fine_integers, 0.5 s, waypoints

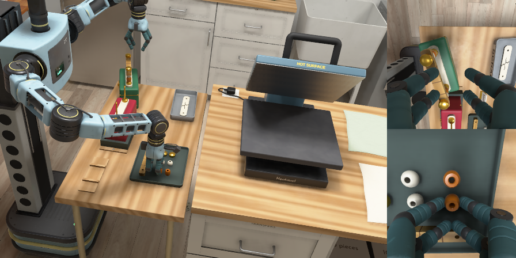R 545 -244 24, 0 0 -100, 0 -100 0, 16, tips 18 -15 131, 19 17 131, -19 7 128, -19 -7 128. L 361 267 261, 0 0 -100, 100 -1 0, 35, tips 18 26 131, 19 -25 131, -19 -25 131, -19 25 131. Base. Camera 736 -1334 1090, -4 79 -61, 99 12 9
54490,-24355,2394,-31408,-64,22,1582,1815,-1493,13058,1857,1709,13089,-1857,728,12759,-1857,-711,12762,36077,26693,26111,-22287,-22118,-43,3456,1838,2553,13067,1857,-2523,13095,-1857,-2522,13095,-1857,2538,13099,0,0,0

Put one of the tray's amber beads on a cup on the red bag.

52979,-21766,9392,-31406,-62,16,104,1817,-744,12793,1857,448,12625,-1857,614,12658,-1857,-621,12663,36076,26694,26111,-22291,-22120,-40,3452,1838,2490,13063,1857,-2528,13089,-1857,-2527,13089,-1857,2504,13092,-7,4,1
